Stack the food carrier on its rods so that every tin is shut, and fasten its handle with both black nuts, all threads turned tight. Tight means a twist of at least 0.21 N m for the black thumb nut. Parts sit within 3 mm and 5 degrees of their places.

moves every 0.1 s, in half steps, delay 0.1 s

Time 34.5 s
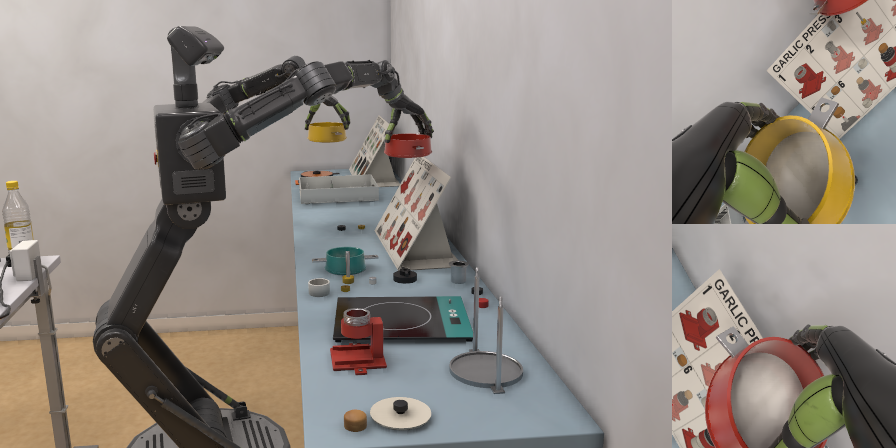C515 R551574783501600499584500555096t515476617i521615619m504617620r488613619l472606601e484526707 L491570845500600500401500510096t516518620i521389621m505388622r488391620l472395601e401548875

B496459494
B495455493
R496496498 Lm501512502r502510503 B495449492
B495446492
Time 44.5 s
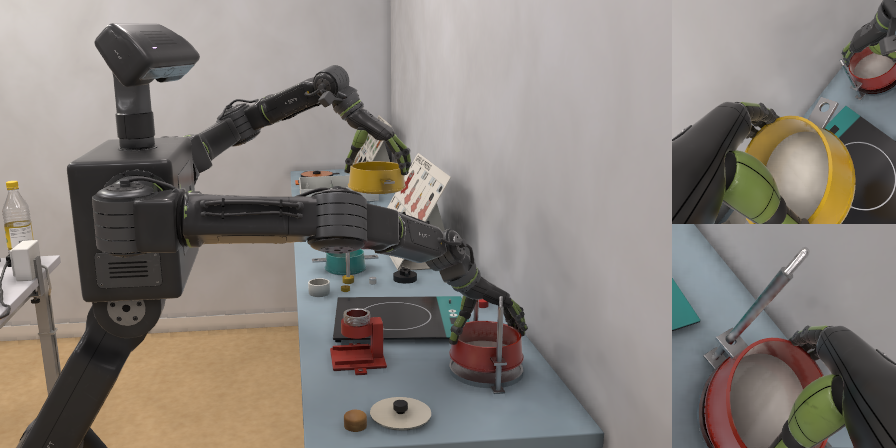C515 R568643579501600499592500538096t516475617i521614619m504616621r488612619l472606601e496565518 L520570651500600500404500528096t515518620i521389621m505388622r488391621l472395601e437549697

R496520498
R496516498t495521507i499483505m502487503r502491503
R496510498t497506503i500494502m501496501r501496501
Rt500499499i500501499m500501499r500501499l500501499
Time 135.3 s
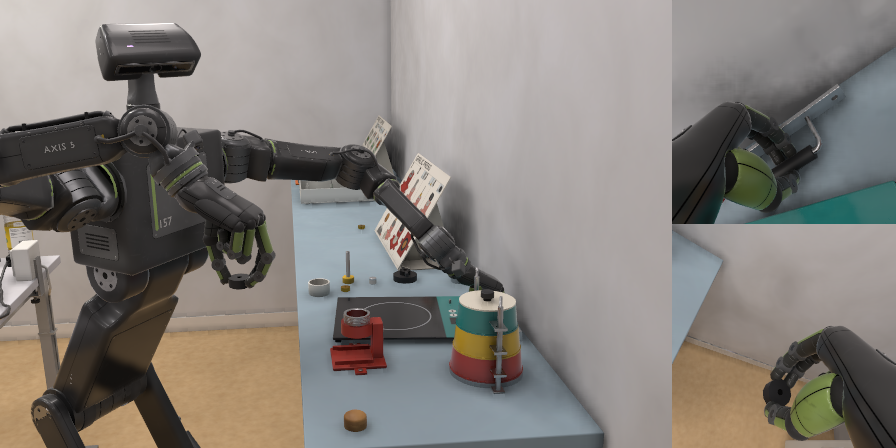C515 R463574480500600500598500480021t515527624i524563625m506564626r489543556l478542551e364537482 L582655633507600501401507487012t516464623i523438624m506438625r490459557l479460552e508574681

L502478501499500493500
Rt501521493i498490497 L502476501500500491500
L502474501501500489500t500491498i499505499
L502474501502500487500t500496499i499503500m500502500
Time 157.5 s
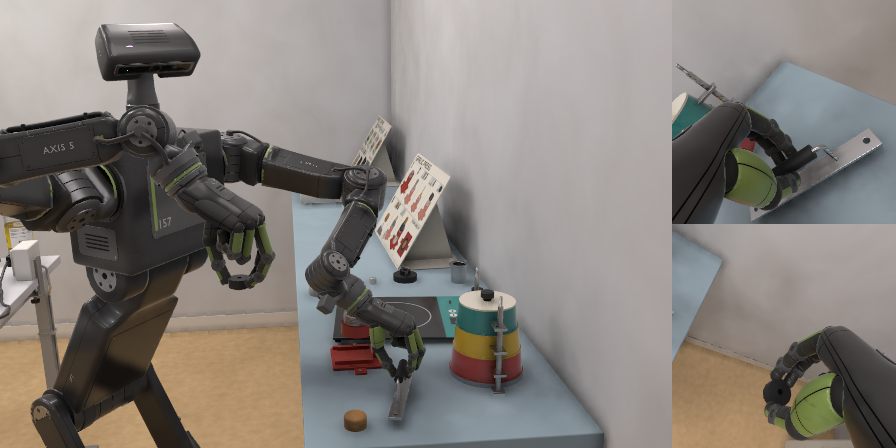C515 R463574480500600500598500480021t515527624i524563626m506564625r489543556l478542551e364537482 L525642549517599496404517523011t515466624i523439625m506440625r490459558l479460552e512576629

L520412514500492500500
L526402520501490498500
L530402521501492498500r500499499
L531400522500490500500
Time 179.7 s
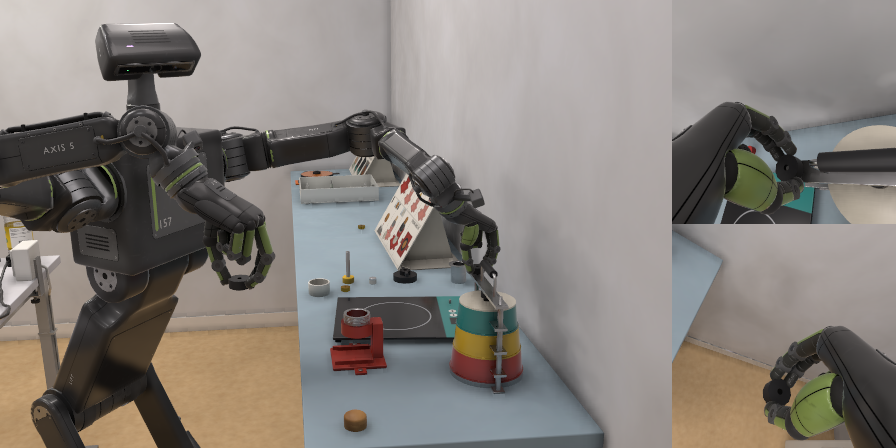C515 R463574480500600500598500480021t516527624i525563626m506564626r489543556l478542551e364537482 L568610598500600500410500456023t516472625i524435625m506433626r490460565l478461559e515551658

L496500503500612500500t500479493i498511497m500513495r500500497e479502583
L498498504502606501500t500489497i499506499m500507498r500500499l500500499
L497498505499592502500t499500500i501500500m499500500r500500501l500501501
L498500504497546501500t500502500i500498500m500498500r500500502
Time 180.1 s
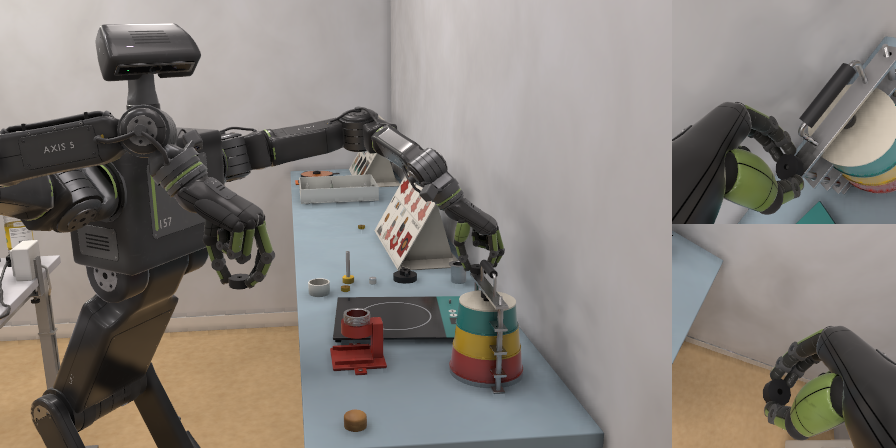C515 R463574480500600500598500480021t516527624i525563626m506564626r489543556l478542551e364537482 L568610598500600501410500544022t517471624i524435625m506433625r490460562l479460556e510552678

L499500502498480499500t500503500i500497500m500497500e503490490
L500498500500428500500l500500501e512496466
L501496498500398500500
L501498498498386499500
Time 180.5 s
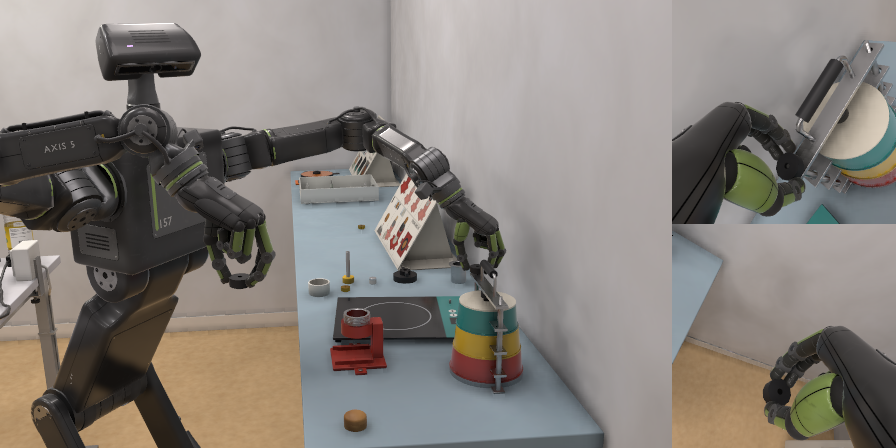C515 R463573480500600500598500480021t516527624i525563626m506564626r489543556l478542551e364537482 L568610598500600500405500532028t517474624i524432625m505430626r490460564l479461557e511551675

L503498499501382498500t499501500
L500498500501388498500t498496500i500505500m501506500r500500502l500500502
L497498501501404498500t498500500
L496500503502450501500t499500500m501506500
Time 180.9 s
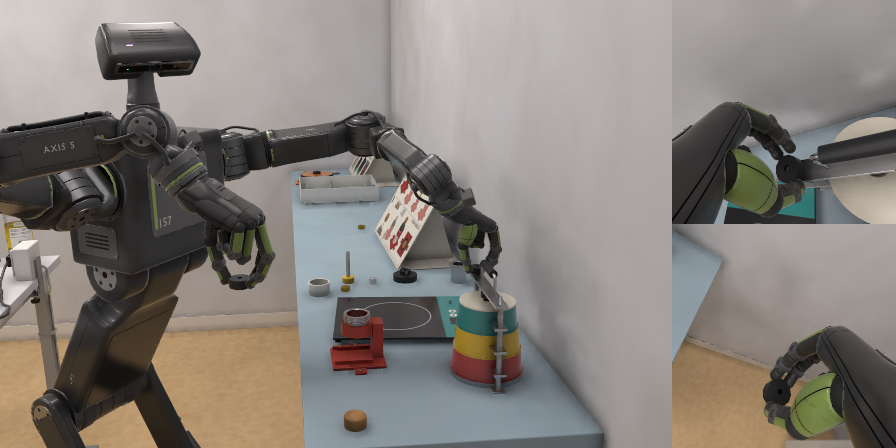C515 R463574480500600500598500480021t516527624i525563626m506564626r489543556l478542551e364537482 L568610598501600499413500451027t516474624i524433625m506431626r490460564l478461558e515551656

L496500503502520501500t502488497i499503499m500505498r500500499l501500499
L496498503501574503500t503477493i498508497m499510495r500500497l501500497
L496498503499602502500t502473491i498511496m499512494
L496498503499612502500t500480494i499509497m500510496r500500497l501500497
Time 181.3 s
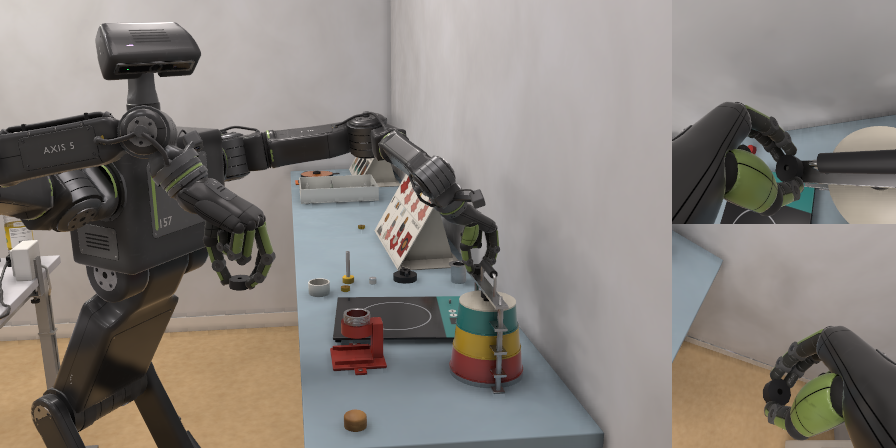C515 R463574480500600500598500480021t516527624i525563626m506564626r489543556l478542551e364537482 L568610598500600500407500464021t516471624i523436625m506434625r490460564l479461558e514551662

L496498504500612500500t500479493i499510497m500510496r500500497
L496498504500606500500t500488497i499506499m500506498r500500499l500500499e479502568
L496500504499592502500t500499500i499501500m500501500r500500501l500500501
L498498504497552501500t500502500i499498500m500499500r500500502
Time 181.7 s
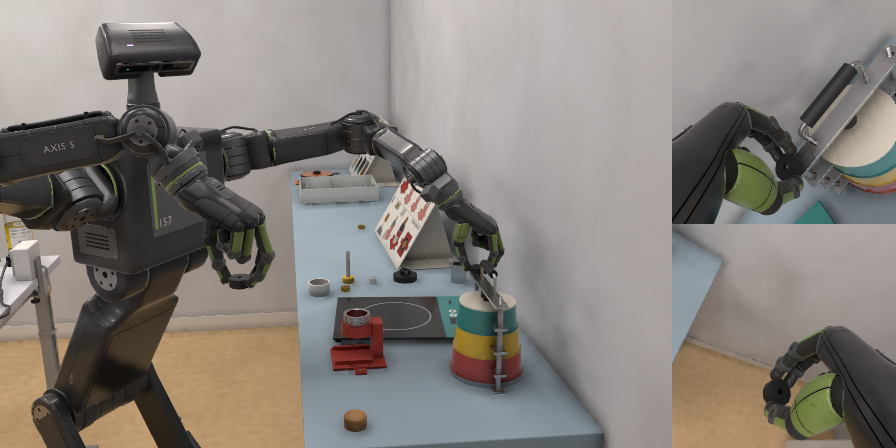C515 R463574480500600500598500480021t516527624i525563626m506564626r489543556l478542551e364537482 L567610598500600501406500535021t516471624i524435625m506433625r490460561l479461555e511552676

L499498502498486499500t500503500i500497500m500498500
L500500500500432500500
L501498498500400500500e520498438
L503496499498386499500
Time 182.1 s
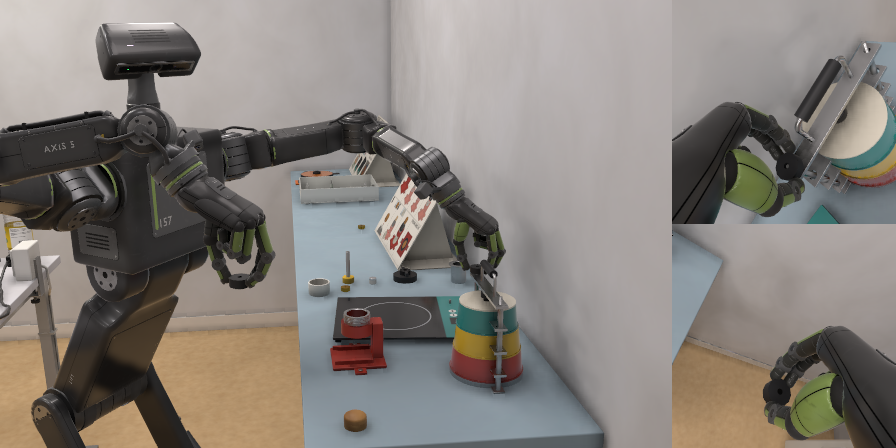C515 R463574480500600500598500480021t516527624i525563626m506564626r489543556l478542551e364537482 L567610598500600500406500534027t516474624i524432625m506431626r490460563l479461557e511552676

L503498499501382498500t500501500r500500501l500500501
L500496500501390498500t499495500i500505500m501506500r500500503l500500503
L499498502501404498500t499500500
L499498502502444501500t499495499i500502499m500503499
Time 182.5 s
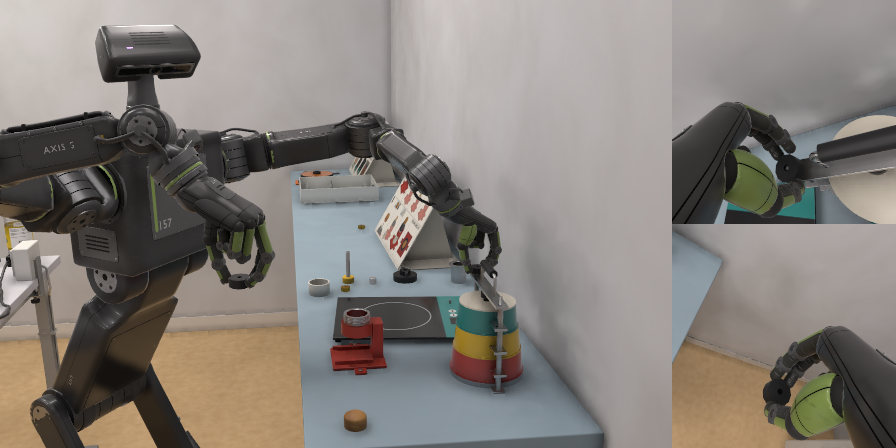C515 R463574480500600500598500480021t516527624i525563626m506564626r489543556l478542551e364537482 L568610598501600499417500445025t515474624i524434626m506433626r490460565l479461559e515553652

L497498501502512501500t503481494i499507497m499507496r500499498l500499498
L496498503499568502500t504473490i498510496m499512494r500500497l501500497
L496498504499598502500t503480494i499508498m500510496r500500497l501500497
L497496505500612500500t501478493i498510497m500512495r500500497l501500498
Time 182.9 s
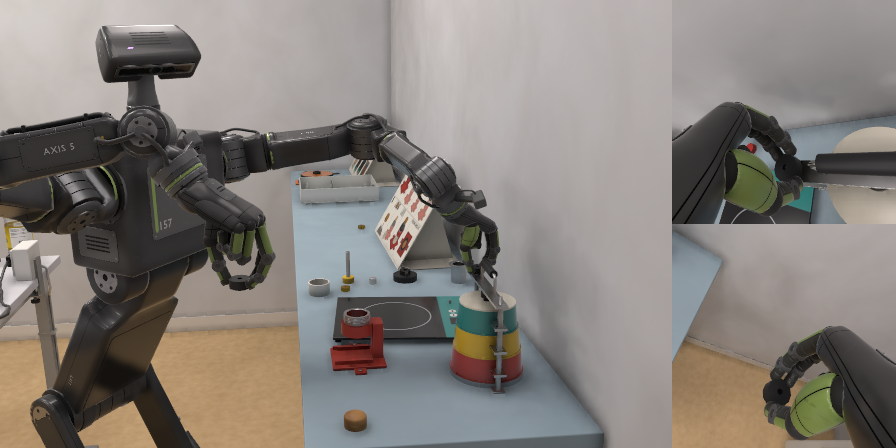C515 R463574480500600500598500480021t516527624i525563626m506564626r489543556l478542551e364537482 L568610598500600500408500461021t517471623i524436625m506433625r490460563l479461557e514552662

L498498504500614500500t500476492i498512497m500513495r500500497l500500498
L496498503500608500500t500485495i499507498m500508497r500500499e480504571
L496498503500594500500t500497500i500501500m500501500r500500501l500500501
L498498504500560500500t500502500i500498500m500498500r500500502
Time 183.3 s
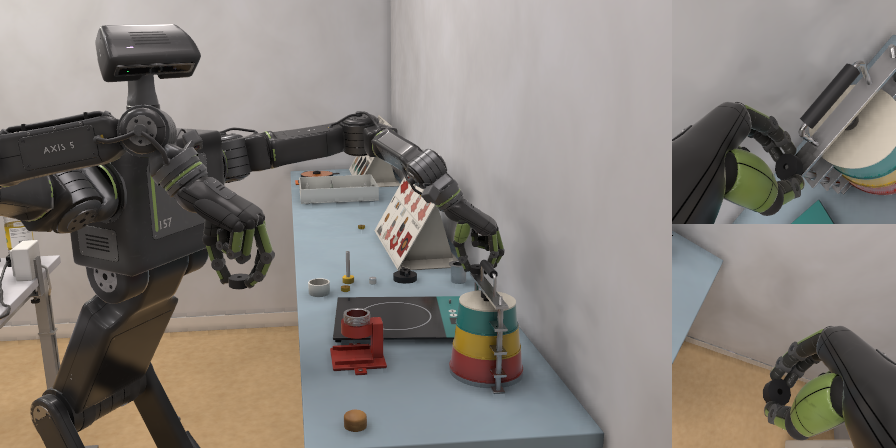C515 R463573480500600500598500480021t516527624i525563626m506564626r489543556l478542551e364537482 L567610598500600501405500533021t517471624i524435625m506433625r491460561l479461555e511553675

L499498502497496501500t500502500i500497500m500497500
L500498500497436501500
L501498498498402499500
L501496498501386498500
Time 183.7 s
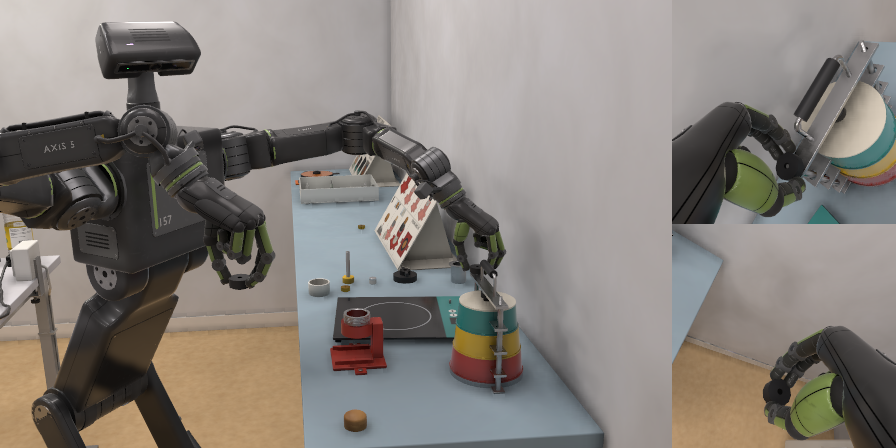C515 R463574480500600500598500480021t516527624i525563626m506564626r489543556l478542551e364536482 L567610598499600500407500536027t518473624i524432625m506431625r491460563l479461557e511553676

L503496499501382498500t499501500r500500501l500500501
L501498498501388498500t498501500i500504500m501505500r499500503l500500503
L500498500501400498500
L499498502501438498500t498501500i500504500m500505500
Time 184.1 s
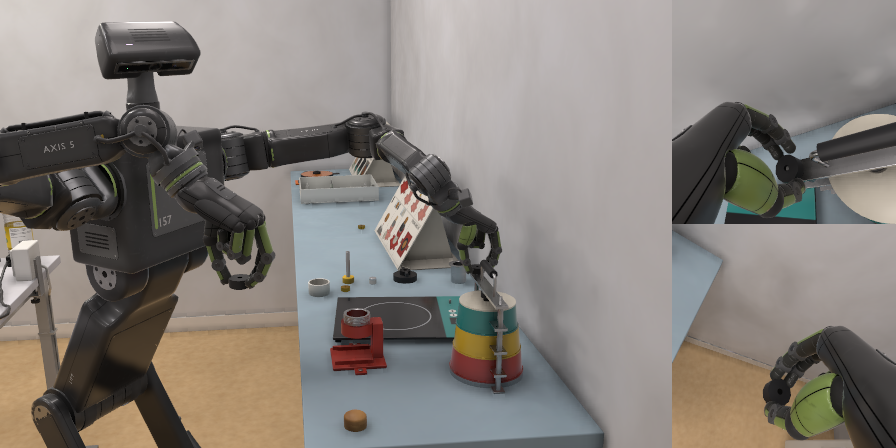C515 R463574480500600500598500480021t516527624i525563626m506564626r489543556l478542551e364536482 L568610598500600499411500454027t517474624i524433625m506431625r490460564l479461558e515553657

L496498503502506501500t500490498i499503499m500505498
L494498504501564503500t502476493i498509497m499511495r500499498l500500497
L496496504499598502500t503470489i498512495m499514493r500500497l501500497
L496498504500612500500t501474491i498512496
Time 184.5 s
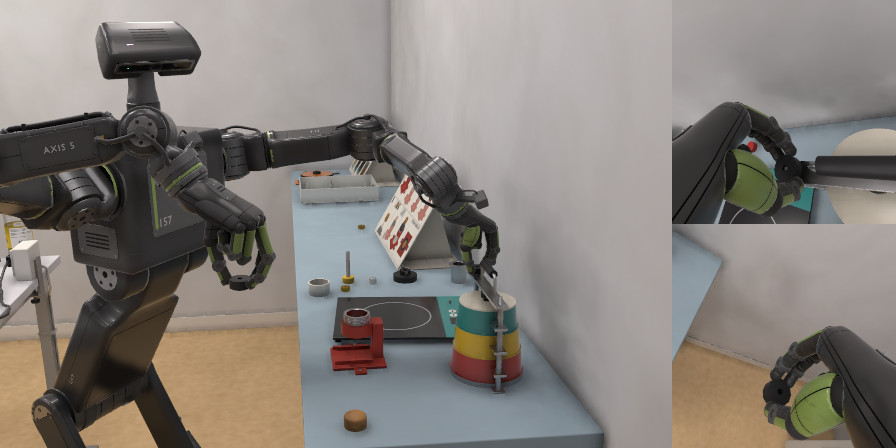C515 R463574480500600500598500480021t516527624i525563626m506564626r489543556l478542551e364536482 L568610598500600500409500460021t517471624i523436625m506433625r490460564l479461558e514553661

L496498504500612500500t500473490i498512496m500514494r500500497l501499498
L497498505500608500500t499483494i499508497m500509496r500500498l500500499
L497498505500596500500t500496499i500502500m500502500r500500501l500500501
L499498506500576500500t500502500i500499500m500499500
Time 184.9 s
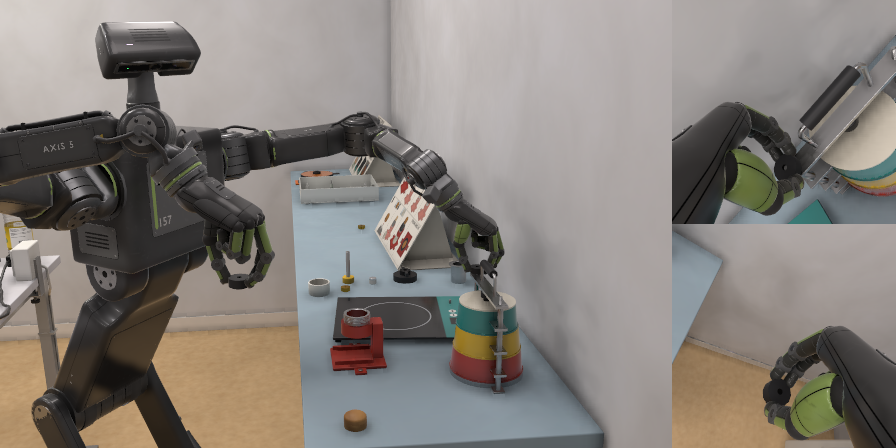C515 R463574480500600500598500480021t516527624i525563626m506564626r489543556l478542551e364536482 L567611598500600501408500539020t517470624i524436624m506433625r490460561l479460556e510555677

L500498504498542499500t500503500i500498500m500498500
L500498504
hold
hold
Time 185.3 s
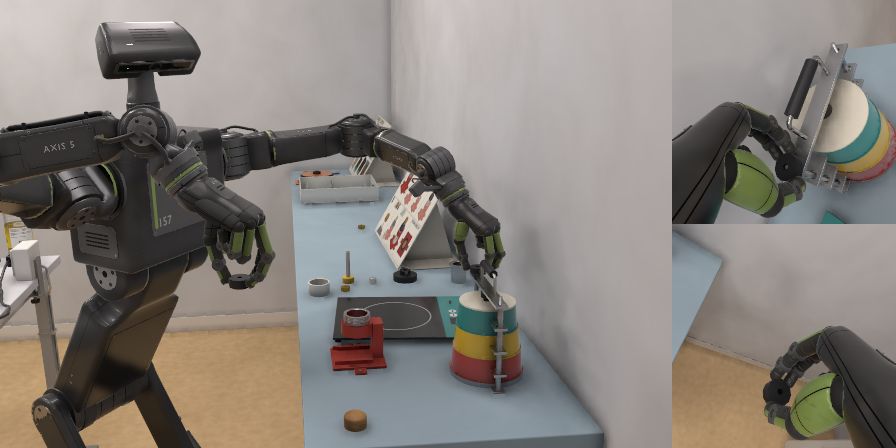C515 R463574480500600500598500480021t516527624i525563626m506564626r489543556l478542551e364536482 L567610598501600500422501562026t518473624i524434625m505431625r490460563l479460557e510556680

L499498502499466502500e506490483
L500498500500430500500
L500496500501408498500
L501496498498394499500
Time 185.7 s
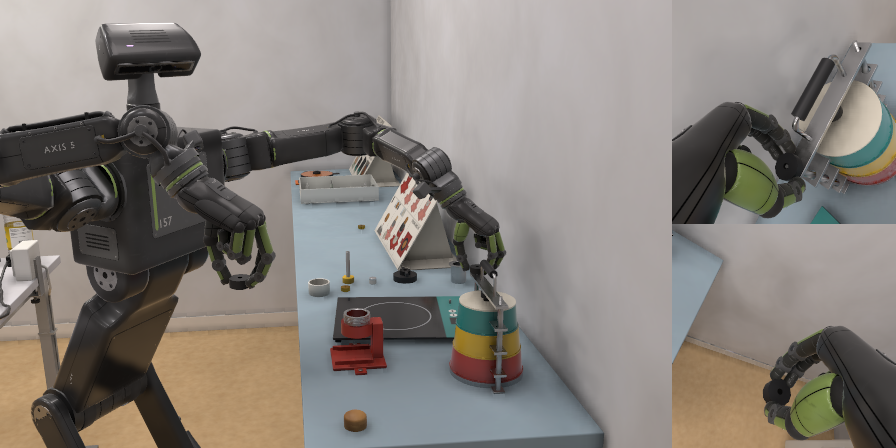C515 R463574480500600500598500480021t516527624i525563626m506564626r489543556l478542551e364537482 L568611598500600500409500541026t518474624i524433625m505431625r490460563l479460557e510554677

L501496498498386499500i499501499
L500498500500386500500t498502500i499498500m501504500r500500503l500501503
L500498500503396499500t498502501i500497501
L500500500503418499500i500497501m501505500
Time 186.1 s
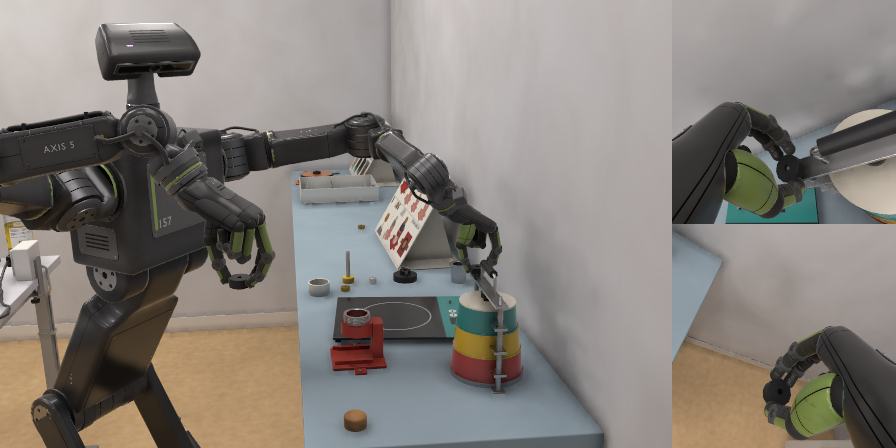C515 R463574480500600500598500480021t516527624i525563626m506564626r489543556l478542551e364537482 L568610598500600499413500452027t516475624i523433624m506433625r490460565l479461559e515553654

L497500501502480501500t500489498i500504499m500504498r500499499l501500499
L495500502499544502500t502474492i499512497m499511495r500500497l501500497
L494498504499588502500t504463484i498518494m499517491r500500497
L496496504500608500500t502467486i498514496m499518492r500500497l501500497
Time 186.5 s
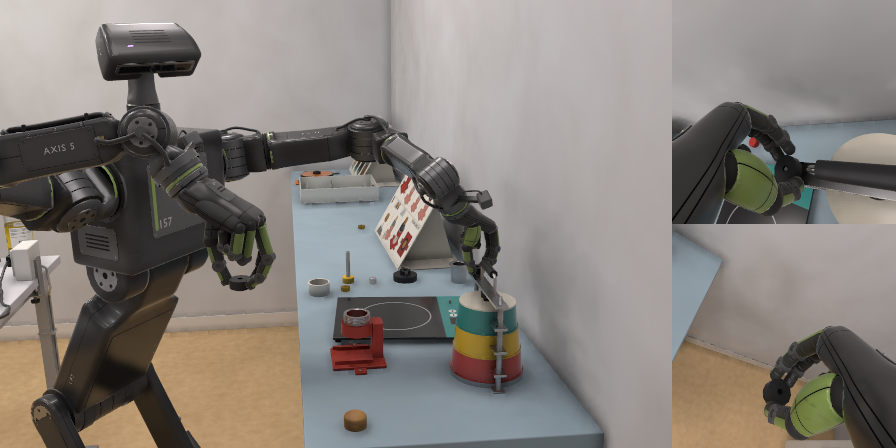C515 R463574480500600500598500480021t516527624i525563626m506564626r489543556l478542551e364537482 L568610598500600500417500445022t517471624i523435624m506433625r490460565l479461558e515553654

L497496505500614500500i498515495m499520492r500500497
L497498505499612502500t499473489i498512496m500517493
L497498505499602502500t499488497i499505499m501507498r500500501e481504560
L497498505500584500500t500501500i500499500m501499500l500500501
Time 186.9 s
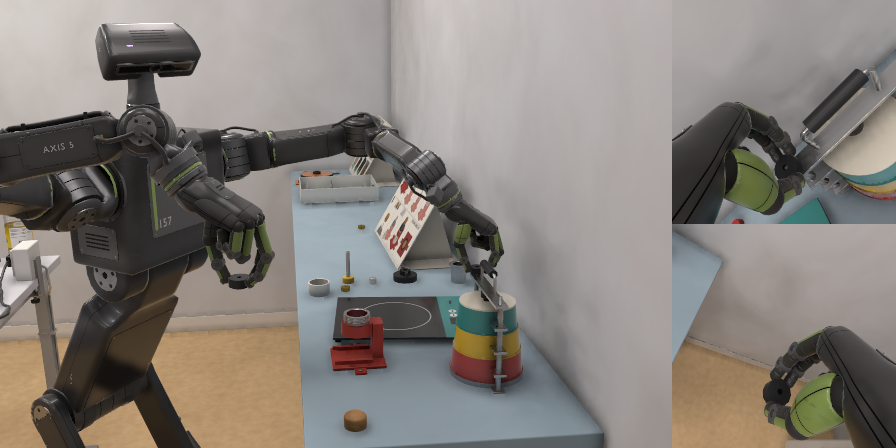C515 R463574480500600500598500480021t516527624i525563626m506564626r489543556l478542551e364537482 L568610598500600500403500524019t519469623i523436624m505434625r490460561l479461556e512554674

L498498504498528499500t500502500i500498500m500497500
L499498502498462499500
L500498500500418500500
L503498499500398500500
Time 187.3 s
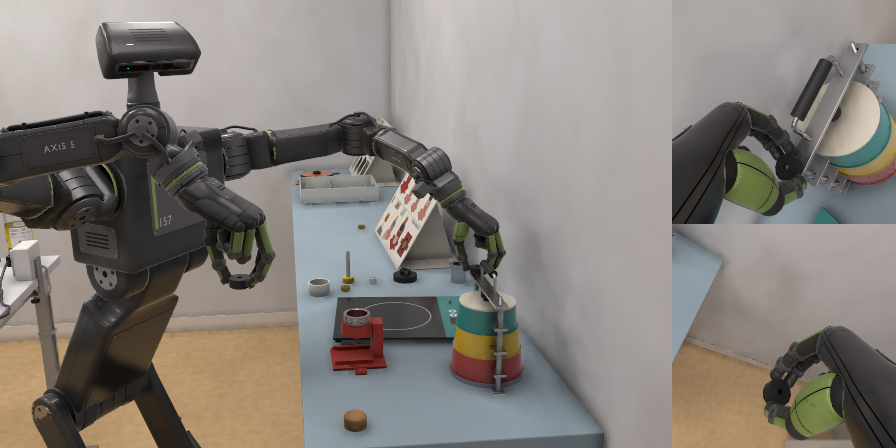C515 R463574480500600500598500480021t516527624i525563626m506564626r489543556l478542551e364536482 L567610598500600500407500536025t519472624i523433625m506431625r490460563l479461556e511554675

L503498499498388499500
L502498501501384498500t496502500i500497500m500502500r500500503l500500503
L500498500501394498500i501497501m500504500
L500498500500410500500t497501500m500504500
